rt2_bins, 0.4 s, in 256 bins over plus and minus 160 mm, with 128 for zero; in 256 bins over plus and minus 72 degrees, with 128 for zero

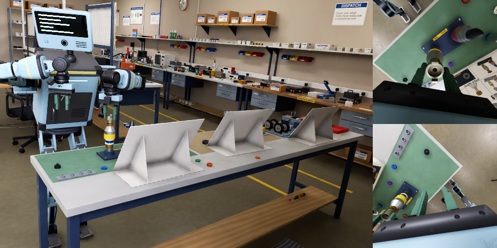R 502 -157 1090, 1 0 -100, -59 -80 -1, 36. L 561 66 1038, 0 0 -100, 75 66 0, 41. Base. Camera 2032 -563 1438, -77 59 -25, 59 80 9

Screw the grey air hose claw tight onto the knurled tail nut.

0 128 128 128 128 128 128 171 128 128 128 128 128 128 112 128 128 128
